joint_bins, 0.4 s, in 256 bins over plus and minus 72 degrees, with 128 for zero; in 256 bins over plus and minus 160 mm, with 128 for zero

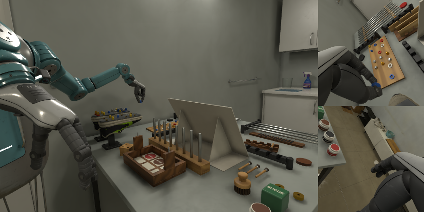R joints 102 16 -98 120 -123 92 -74, 410 -4 274, 0 0 -100, 100 0 0, 96, tips 15 -12 123, 21 106 124, 4 106 125. L joints -43 48 85 84 47 -77 15, 105 802 247, -1 0 -100, -35 -94 0, 1, tips 15 -36 125, 16 -59 126, 7 -45 63. Torso joints 375. Base. Camera 660 -181 416, -39 90 -18, 92 39 -4

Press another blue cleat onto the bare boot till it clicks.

128 128 128 128 128 128 128 255 128 128 128 128 128 128 128 128 128 127 105 129 160 119 118 146 0 128 128 128 128 128 128 128 128 128 128 128 128 128
